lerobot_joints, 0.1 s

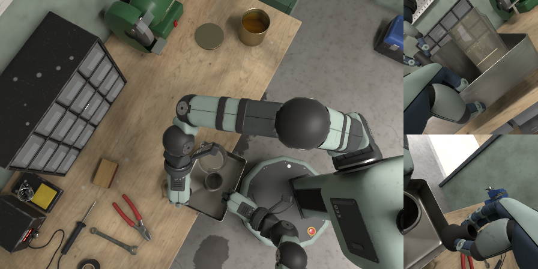R joints 143 4 -28 92 -70 -30 -46, 509 -197 204, 4 6 -100, 33 94 7, 16, tips 13 23 104, 18 53 105, 4 52 105, -11 47 102. L joints 96 8 84 123 48 48 -30, 377 -158 107, 14 -37 -92, -71 61 -36, 0, tips 11 -27 104, 19 -40 105, 3 -39 102, -10 -38 100. Torso joints 739. Camera 474 -184 965, -7 -19 -98, -96 27 2
{"right_j1.pos": 143.0, "right_j2.pos": 3.7, "right_j3.pos": -27.8, "right_j4.pos": 91.5, "right_j5.pos": -69.6, "right_j6.pos": -29.7, "right_j7.pos": -45.7, "right_grip.pos": 20, "right_thumb_x.pos": 12.6, "right_thumb_y.pos": 23.4, "right_thumb_z.pos": 104.0, "right_index_x.pos": 18.3, "right_index_y.pos": 52.9, "right_index_z.pos": 105.3, "right_middle_x.pos": 3.5, "right_middle_y.pos": 51.8, "right_middle_z.pos": 104.8, "right_ring_x.pos": -10.7, "right_ring_y.pos": 46.9, "right_ring_z.pos": 102.3, "left_j1.pos": 96.2, "left_j2.pos": 8.4, "left_j3.pos": 84.0, "left_j4.pos": 122.8, "left_j5.pos": 47.6, "left_j6.pos": 48.0, "left_j7.pos": -30.3, "left_grip.pos": 0, "left_thumb_x.pos": 11.4, "left_thumb_y.pos": -27.4, "left_thumb_z.pos": 104.0, "left_index_x.pos": 18.8, "left_index_y.pos": -39.6, "left_index_z.pos": 104.7, "left_middle_x.pos": 3.4, "left_middle_y.pos": -39.1, "left_middle_z.pos": 102.3, "left_ring_x.pos": -10.2, "left_ring_y.pos": -37.8, "left_ring_z.pos": 100.2, "t1.pos": 739.1}

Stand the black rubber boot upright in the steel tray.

{"right_j1.pos": 143.4, "right_j2.pos": 3.1, "right_j3.pos": -26.4, "right_j4.pos": 96.0, "right_j5.pos": -68.1, "right_j6.pos": -29.6, "right_j7.pos": -51.1, "right_grip.pos": 2, "right_thumb_x.pos": 14.5, "right_thumb_y.pos": 37.1, "right_thumb_z.pos": 100.1, "right_index_x.pos": 17.6, "right_index_y.pos": 43.9, "right_index_z.pos": 102.5, "right_middle_x.pos": 3.7, "right_middle_y.pos": 48.2, "right_middle_z.pos": 103.4, "right_ring_x.pos": -10.7, "right_ring_y.pos": 46.8, "right_ring_z.pos": 102.3, "left_j1.pos": 96.3, "left_j2.pos": 8.7, "left_j3.pos": 84.1, "left_j4.pos": 123.1, "left_j5.pos": 47.2, "left_j6.pos": 48.5, "left_j7.pos": -30.6, "left_grip.pos": 0, "left_thumb_x.pos": 14.4, "left_thumb_y.pos": -56.2, "left_thumb_z.pos": 91.1, "left_index_x.pos": 16.3, "left_index_y.pos": -28.7, "left_index_z.pos": 99.7, "left_middle_x.pos": 4.5, "left_middle_y.pos": -31.9, "left_middle_z.pos": 97.2, "left_ring_x.pos": -9.0, "left_ring_y.pos": -33.1, "left_ring_z.pos": 97.6, "t1.pos": 738.0}
